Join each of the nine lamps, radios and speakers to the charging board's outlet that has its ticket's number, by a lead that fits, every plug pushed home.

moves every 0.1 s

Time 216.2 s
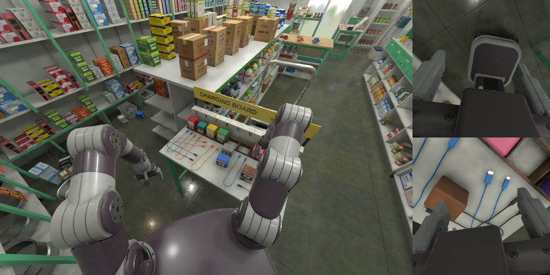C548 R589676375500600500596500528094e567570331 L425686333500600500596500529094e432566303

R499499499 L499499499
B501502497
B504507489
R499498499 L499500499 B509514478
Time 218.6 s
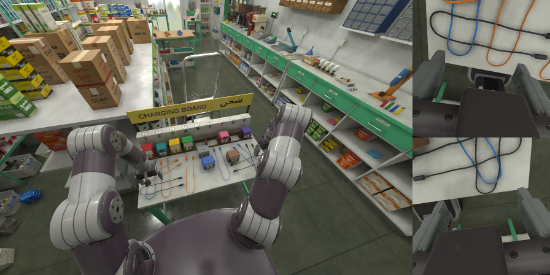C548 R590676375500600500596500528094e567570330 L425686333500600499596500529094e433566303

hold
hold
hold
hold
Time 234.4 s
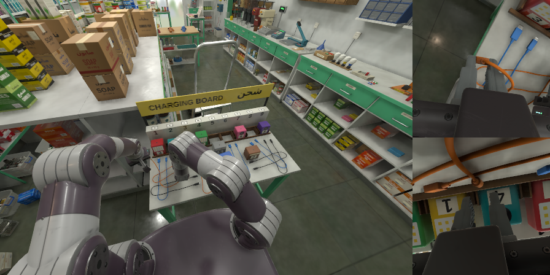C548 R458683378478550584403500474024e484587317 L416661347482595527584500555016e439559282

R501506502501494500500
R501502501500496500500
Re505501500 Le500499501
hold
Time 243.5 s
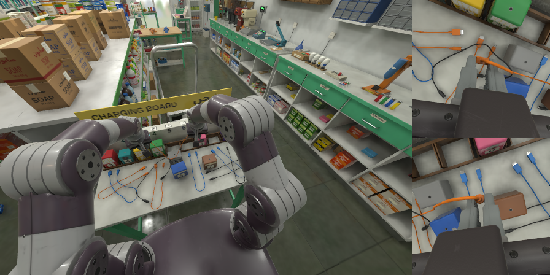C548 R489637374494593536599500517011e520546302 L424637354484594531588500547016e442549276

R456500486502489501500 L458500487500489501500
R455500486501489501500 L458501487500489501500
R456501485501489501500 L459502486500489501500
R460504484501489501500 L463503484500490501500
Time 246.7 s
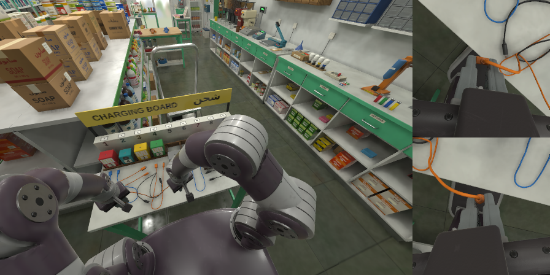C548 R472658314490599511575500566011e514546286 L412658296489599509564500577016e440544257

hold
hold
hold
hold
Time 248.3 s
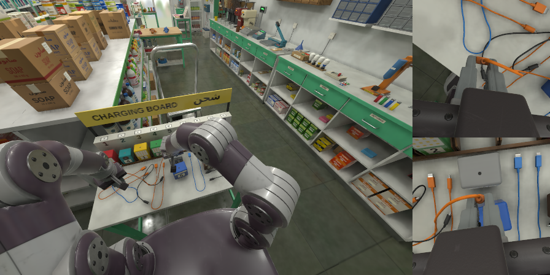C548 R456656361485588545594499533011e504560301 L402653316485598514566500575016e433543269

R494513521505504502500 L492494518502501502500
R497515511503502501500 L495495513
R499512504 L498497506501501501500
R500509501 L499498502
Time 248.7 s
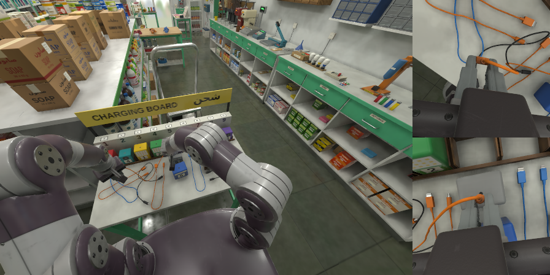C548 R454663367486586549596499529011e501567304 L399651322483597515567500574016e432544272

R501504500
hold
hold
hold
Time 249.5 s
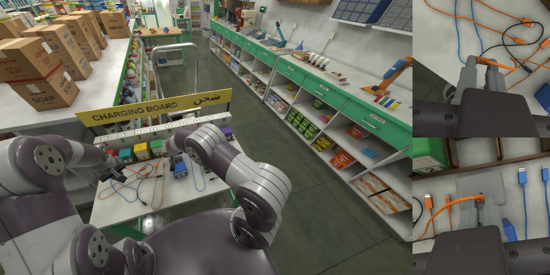C548 R454664368486586549596499529011e501568304 L399651323483597516568500574016e432544272

hold
R501500499
R500502500
R500504501
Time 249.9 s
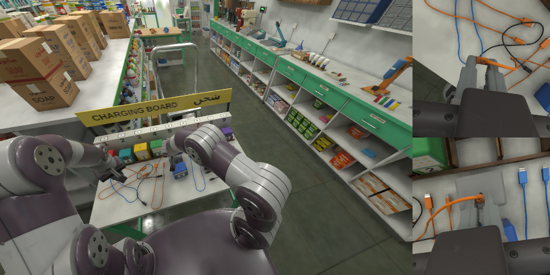C548 R454664368486586549596499529011e501568305 L399651323483597516568500574016e432544272

R500504502
R500504502
R499504502
R499504501
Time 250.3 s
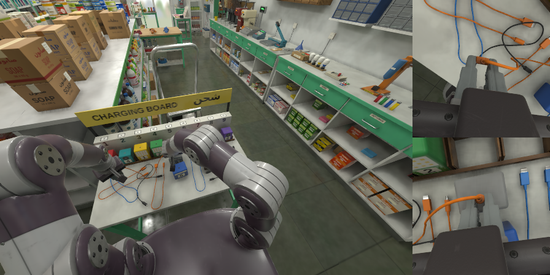C548 R454667369486586549596499529011e500570306 L399651323483597516568500574016e432544272

R500504500
R501504499
R501504499
R501504499
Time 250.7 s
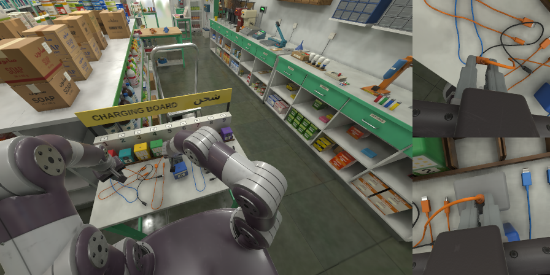C548 R454668369485586549596499529011e499572306 L399651323483597516568500574016e432544272

R501505499
R501506499
R501507499
R501508499
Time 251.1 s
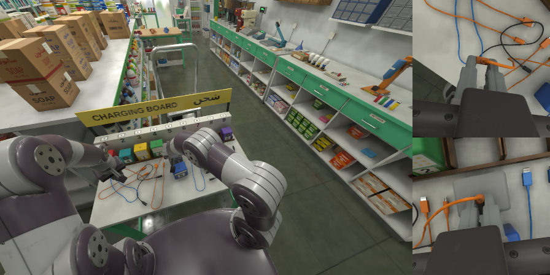C548 R453670369485585550596499529011e499573307 L399651323483597516568500574016e432544273

R502509499
R502508499
hold
R502506499
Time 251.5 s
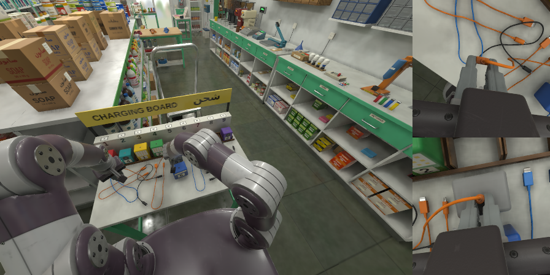C548 R453671370485585550596500529011e499574307 L399651323483597516568500574016e432544273

R502504499
R502503499
L501499500
hold
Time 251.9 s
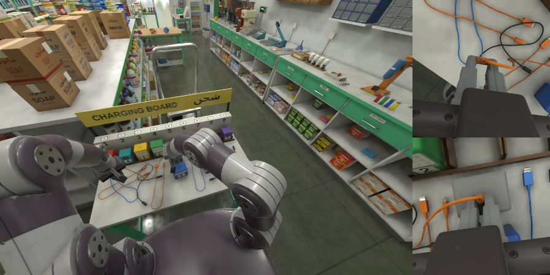C548 R453671369485586550596500529011e499574306 L399651323483597516568500574016e432544272

hold
R501501499499500500515 L499499504
R501500499 L497499511501501501500
R502499498 L494498520503501503500
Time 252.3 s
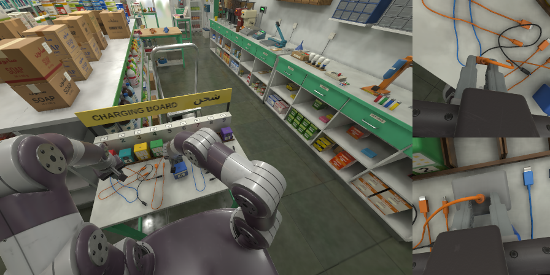C548 R453671369485586549596500529026e499573307 L398651325483597516568500573016e432545274

R502496497 L492498526504501504500
R504487491 L492497530504502504500
R507477485 L492496532505504505500
R516468483499501500500 L495491532506507505500
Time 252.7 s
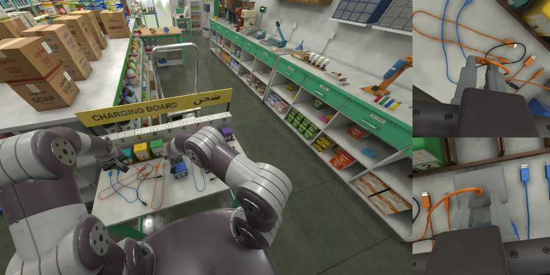C548 R455666366485586549596500529026e502569303 L394651337478595522570500571016e430548279

R527461487498503499500 L498485532506510505500
R543462500496506499500 L504480528505513504500
R556465514494509499500 L508478523505515503500
R563470524493510499500 L509477519504516503500
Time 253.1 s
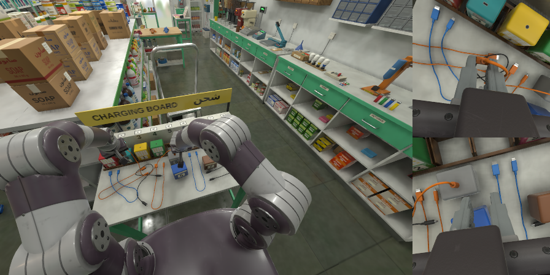C548 R471650366489588546598501522026e513555299 L395643350478592533582500557016e431548281

R564473528492511498500 L509479516503515502500
R562475528493511498500 L507485510502511501500
R555477525494509498500 L504491505502506501500
R541483518496507498500
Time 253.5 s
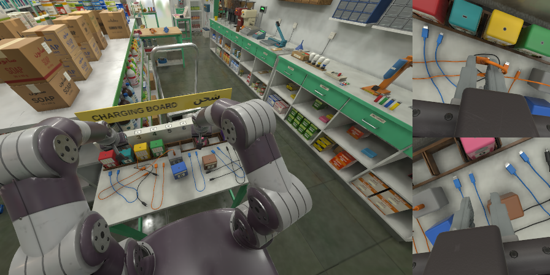C548 R497640377496593537600501508026e523548303 L397637355481590539590500543016e432546279

R525490510497504499500
R511495505499502499500
R504497501
hold
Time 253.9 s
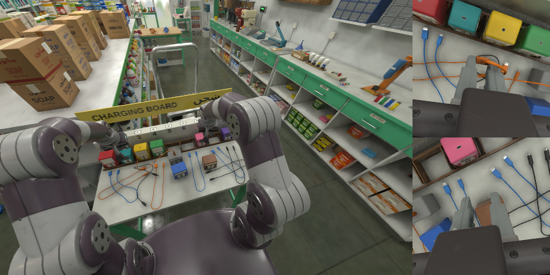C548 R503637380498594535600500504026e525547304 L397637355481590540590500543016e432546279

hold
L509499502500501500500
L521499506
L539499511501502500500
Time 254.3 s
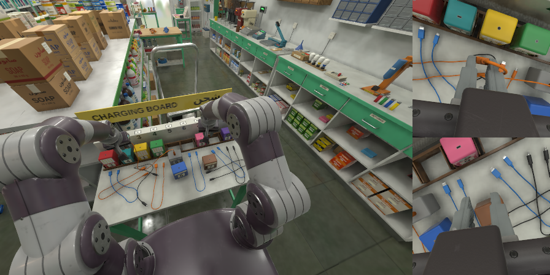C548 R503637380499594535600500504026e525547304 L401637356481590540591500542016e434546280

L555499516503504500500
L566498520503505501500
L573498522503505501500
L574499524503505500500
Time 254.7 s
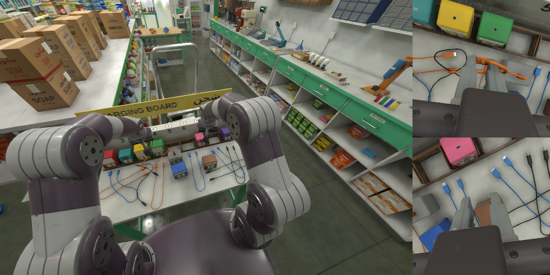C548 R503637380499594535600500504026e525547304 L427637365482588544593501537016e444546282

L572499528503505499500
L561499542503505499500
L547499558503504500500
L524500567502503500500
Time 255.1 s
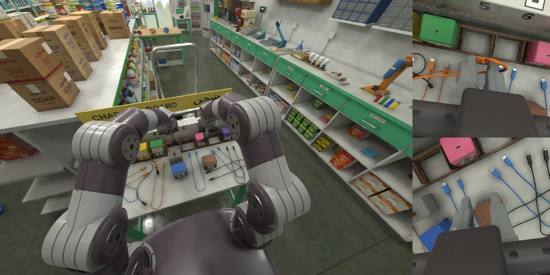C548 R503637380499594535600500504026e525547304 L453636383484587547595500531016e454555295

L505502570
L491509564
L486517553
L488522533
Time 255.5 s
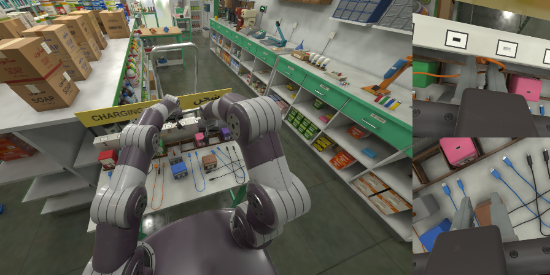C548 R503637380499594535600500504026e525547303 L452641410485587547595500530016e454577314

L493523515
L494515503
L492507498
L488502495
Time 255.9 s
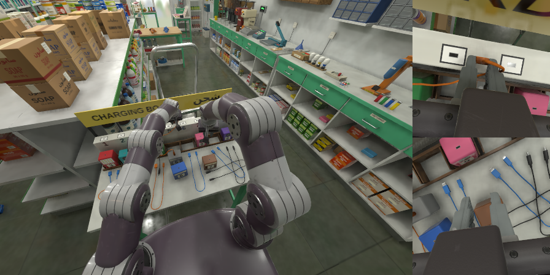C548 R503637380499594535600500504026e525547303 L450648414485586549596500529016e453584318

L485500494
L483499494
L483499494
L487499495
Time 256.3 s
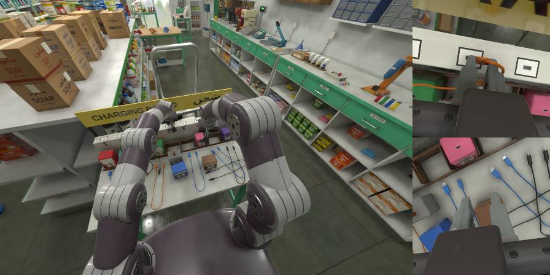C548 R503637380499594535600500504026e525547304 L443648412485586549596500529016e449581316

L492498496
L496499497
hold
hold
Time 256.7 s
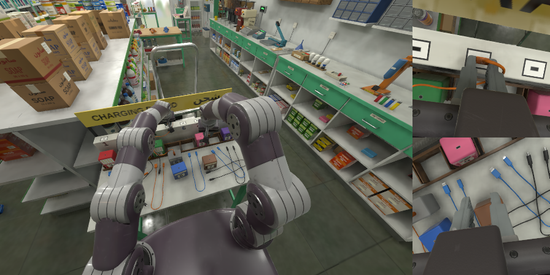C548 R503637380499594535600500504026e525547304 L440648411485586549596500530016e448580316

hold
hold
hold
L500499498
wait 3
L499499498
L498500498
L498500498
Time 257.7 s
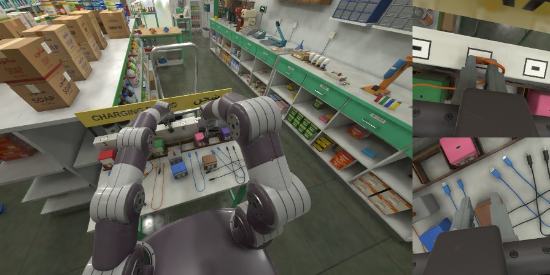C548 R503637380499594535600500504026e525547304 L440648411485586549596500530016e448579316

L498500498
L498501498
L499503499
L500504499
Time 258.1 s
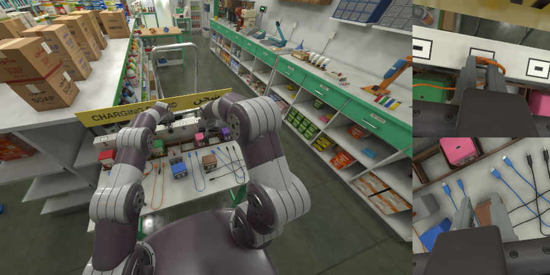C548 R503637380499594535600500504026e525547304 L440649410485586548596500530016e448580316

L500503499
L500504498
L500506498
L500507498
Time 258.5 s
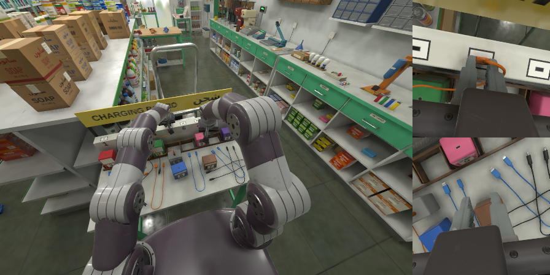C548 R503637380499594535600500504026e525547304 L440651411485586549596499530016e448580316

L499508498
L499509498
L499511498
L499511498
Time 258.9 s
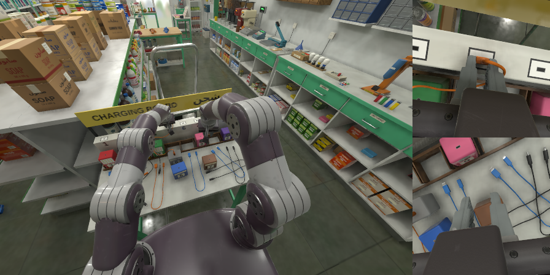C548 R503637380499594535600500504026e525547304 L440652411485585550596499530016e448581317

hold
L499507498
L499505498
L499504498
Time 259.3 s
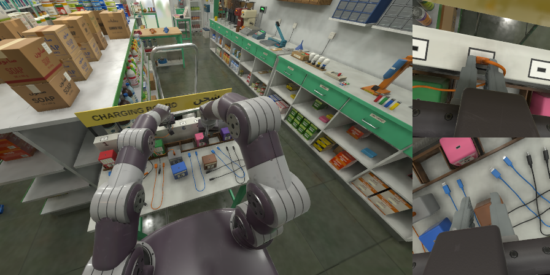C548 R503637380499594535600500504026e525547304 L440652411485586550596499530016e448581317

hold
R500499499
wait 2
L499502498499500500515
L499499498
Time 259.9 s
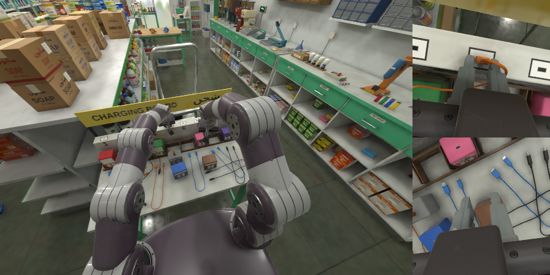C548 R503637380499594535600500504026e525547304 L439652411485586549596499530031e448581316

L500498498
L501495496
L503487490
L504477482
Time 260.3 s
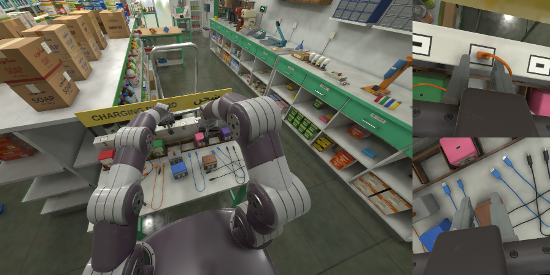C548 R503637380499594535600500504026e525547303 L440649408485586549596499530031e448578314

L500471469499500500500
L493471457496499499500
L481477446494498498500
L469488438491497498509
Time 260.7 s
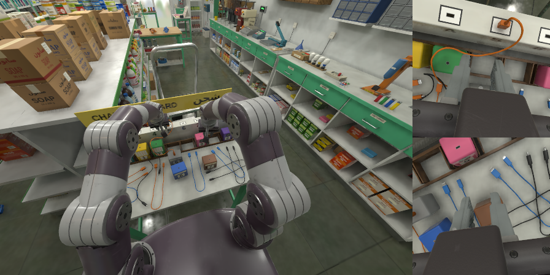C548 R503637380499594535600500504026e525547304 L435638389486588544595500531035e446561302

L461499434488499497500
L459509433486504497500
L458523429484513499500
L460535428481522500500
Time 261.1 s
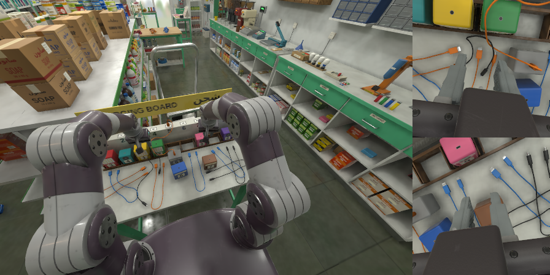C548 R503637380499594535600500504026e525547304 L418645360492596527598503519040e438551289

L469542439481529500500
L478547452483532501500
L484554461485532501500
L487557468487529501500
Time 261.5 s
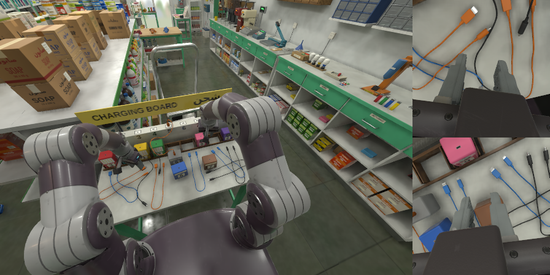C548 R503637380499594535600500504026e525547304 L409666341500600506596502472040e429557291

L491550478491520501500
L495540487495512501500
L499527493
L500517497
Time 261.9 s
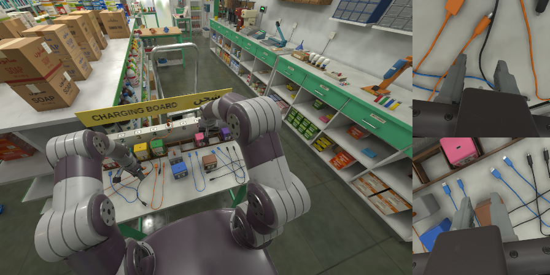C548 R503637380499594535600500504026e525547304 L407682336500600499591500458040e424567298

L500508499
hold
L501499499500500500500
hold
L500500499500500500478
L500503498
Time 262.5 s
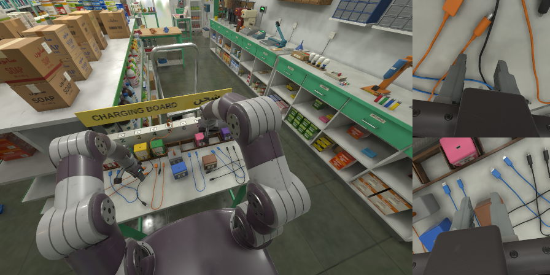C548 R503637380499594535600500504026e525547304 L407683336500600500591500458032e423568299

L500508497
L500513496
L499516496
L500514497
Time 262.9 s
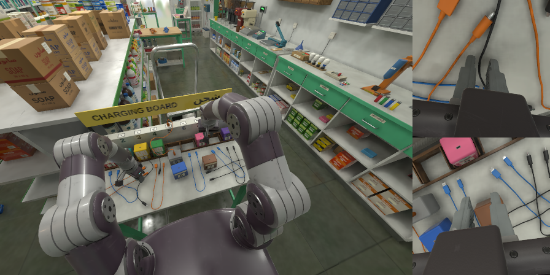C548 R503637380499594535600500504026e525547304 L407688335500600499591500458018e422572301

L500510498501500500500
L500505499
L500502499
hold
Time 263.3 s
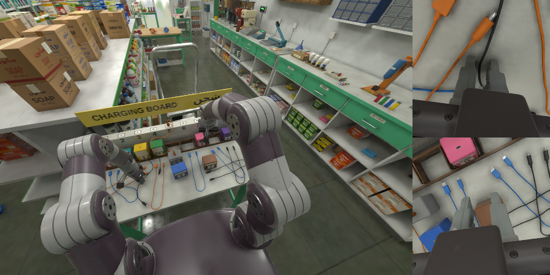C548 R503637380499594535600500504026e525547304 L407692334500600500591500458018e422574302

hold
hold
hold
L501499500
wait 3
L500500500
L500502500
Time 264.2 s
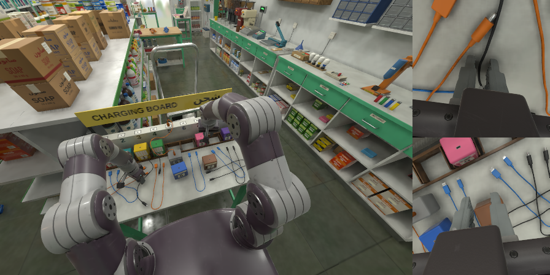C548 R503637380499594535600500504026e525547304 L407692335500600500591500458018e422574302

L501502499
L501502499
L501502499
L501499499
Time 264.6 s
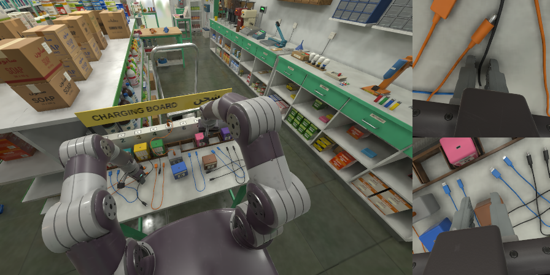C548 R503637380499594535600500504026e525547304 L407693335500600500591500458018e421575303

hold
hold
L500499499
hold
hold
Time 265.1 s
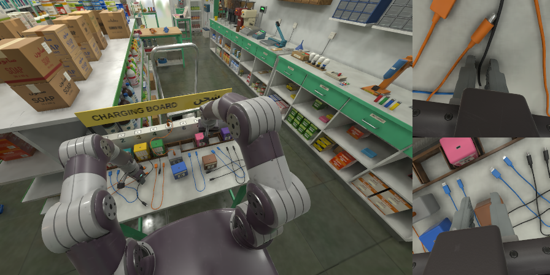C548 R503637380499594535600500504026e525547304 L407693335500600500591500458018e421575302

L500499499500500500482
hold
hold
hold
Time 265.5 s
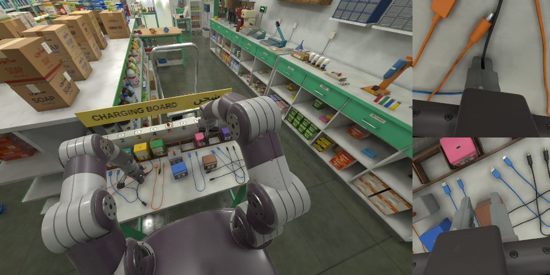C548 R503637380499594535600500504026e525547304 L407693335500600500591500458002e421575302

hold
hold
L501490500
L501480499
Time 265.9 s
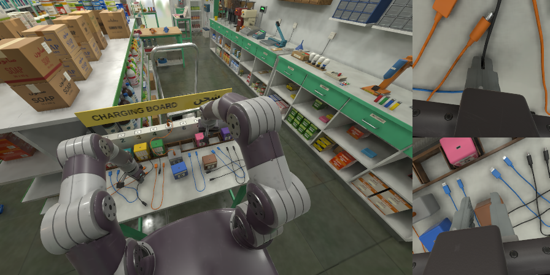C548 R503637380499594535600500504026e525547304 L407690335500600500591500458002e422574301

L501471499501499500500
L501465498502497500500
L502464497504495499500
L504467497506493499500
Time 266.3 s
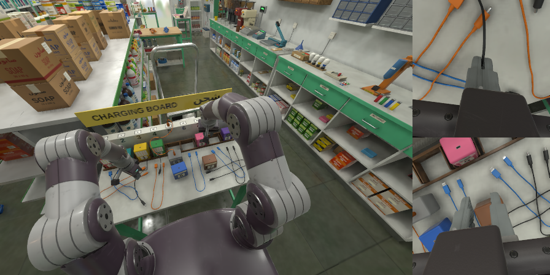C548 R503637380499594535600500504026e525547304 L407676334500600505593502463002e424563295

L504466496509491500500
L505463495511489500500
L505459494512488499500
L505458495512488499500
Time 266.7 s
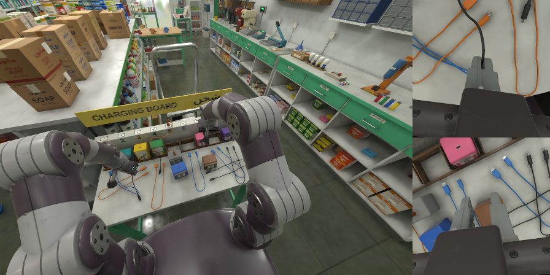C548 R503637380499594535600500504026e525547304 L409660333497598522598507480002e429551282

L505458495513488499500
L505458495513487500500
L504457495512487500500
L504458495512488500500e518481464
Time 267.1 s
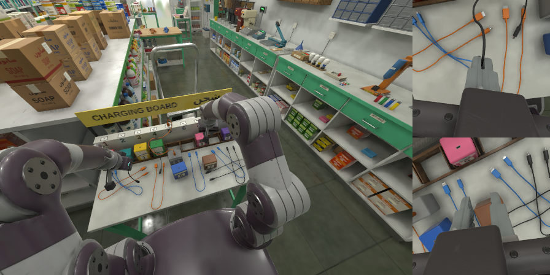C548 R503637380499594535600500504026e525547304 L411642331491592539600509500002e437542265

L504462495511489499500
L503465496511490499500
L503473496508492500500
L502480497505494500500
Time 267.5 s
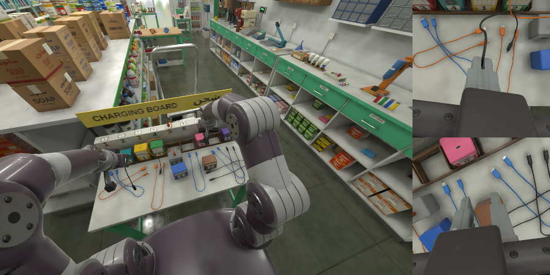C548 R503638380499594535600500504026e525548305 L412630329486586549599508514002e444538252

L501488498503497500500
L501495499502499500500
hold
hold
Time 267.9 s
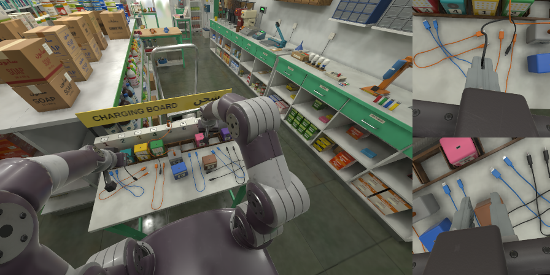C548 R503638380499594535600500504026e525548305 L412627329484584552598508517002e445537249

L500499499
hold
hold
hold
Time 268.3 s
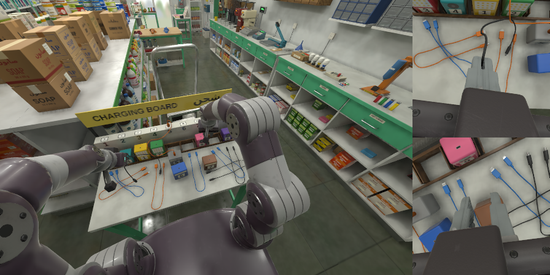C548 R503638380499594535600500504026e525548305 L412627329484584552598508517002e445537249

hold
hold
hold
hold
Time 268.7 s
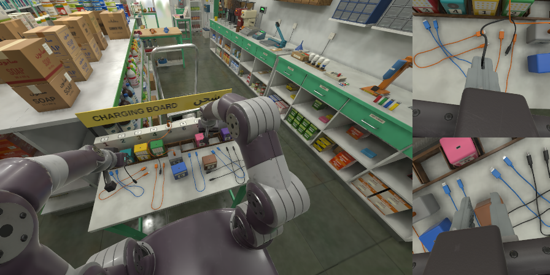C548 R503638380499594535600500504026e525548305 L412627329484584552598508517002e445537249

hold
hold
hold
hold
